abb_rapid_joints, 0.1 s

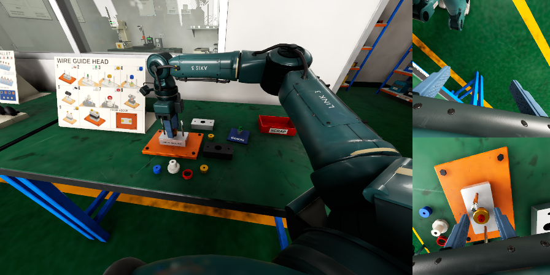R joints 111 26 -105 79 -70 88 -3, 526 -129 67, 0 0 -100, 80 -60 0, 46. L joints 25 133 1 111 138 -100 16, 264 387 240, 0 0 -100, 0 100 0, 110. Torso joints 242. Base. Head -28 37. Camera 106 -41 345, 71 -37 -60, -47 -88 0
T_ROB_R: MoveAbsJ [111.4,26.0,-105.4,79.1,-70.2,88.4,-3.2], vmax, fine, tool0;
T_ROB_R: g_MoveTo 45.6;
T_ROB_L: MoveAbsJ [24.7,133.3,1.0,110.7,138.3,-100.3,15.8], vmax, fine, tool0;
T_ROB_L: g_MoveTo 110.0;
Set_torso [242.5];
Set_base [0.0,0.0,0.0];
Set_head [-28.0,37.0];

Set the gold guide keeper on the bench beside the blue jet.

T_ROB_R: MoveAbsJ [111.4,26.0,-105.4,79.1,-70.1,88.4,-3.2], vmax, fine, tool0;
T_ROB_R: g_MoveTo 7.3;
Set_base [-0.2,0.0,0.0];
